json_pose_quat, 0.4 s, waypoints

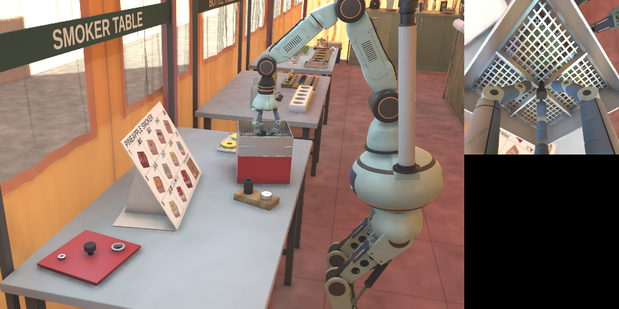R 412 52 183, -1 1 -100, -50 87 2, 39, tips 0 -27 147, 24 14 147, -23 14 147. Base. Camera 149 1821 785, 20 -91 -37, -97 -22 2
{"arm": {"position": [0.412, 0.052, 0.183], "rotation": [0.002, 0.258, -0.966, -0.008], "gripper": 0.039, "thumb": [0.000, -0.027, 0.147], "index": [0.024, 0.014, 0.147], "middle": [-0.023, 0.014, 0.147]}, "base": [0.000, 0.000, 0.000]}

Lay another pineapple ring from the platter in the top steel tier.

{"arm": {"position": [0.414, 0.046, 0.217], "rotation": [0.002, 0.254, -0.967, -0.008], "thumb": [0.000, -0.028, 0.147]}}
